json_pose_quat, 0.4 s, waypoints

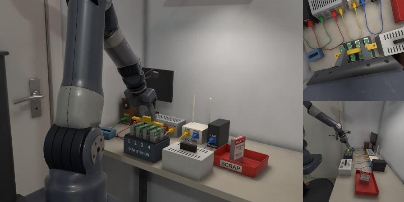R 504 105 157, 49 -2 -87, -5 -100 0, 43. Camera -370 -500 460, 81 54 -23, 56 -83 3
{"arm": {"position": [0.504, 0.105, 0.157], "rotation": [0.005, 0.968, -0.022, 0.251], "gripper": 0.043}}

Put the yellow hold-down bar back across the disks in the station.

{"arm": {"position": [0.504, 0.105, 0.139], "rotation": [0.004, 0.968, -0.018, 0.252], "gripper": 0.033}}
